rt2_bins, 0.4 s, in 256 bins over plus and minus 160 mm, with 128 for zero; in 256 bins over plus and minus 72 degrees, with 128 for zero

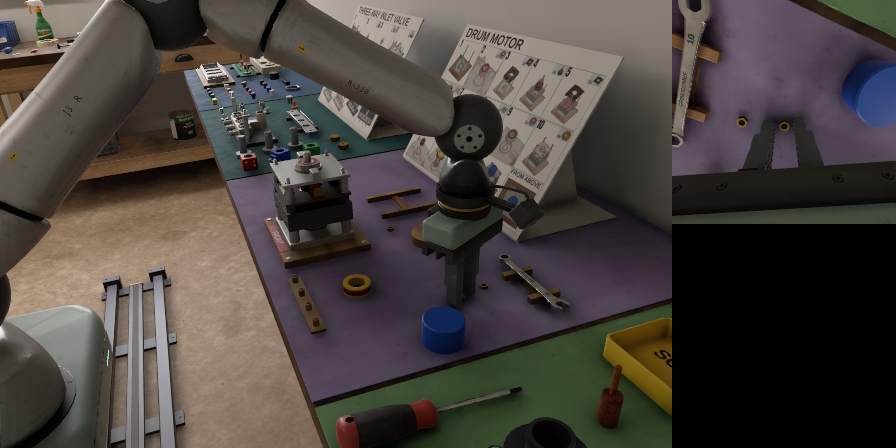R 615 -24 14, 0 0 -100, -89 -45 0, 20. Camera 300 -566 442, 24 86 -46, 95 -30 -7

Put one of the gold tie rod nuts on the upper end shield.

0 128 128 127 128 128 128 255
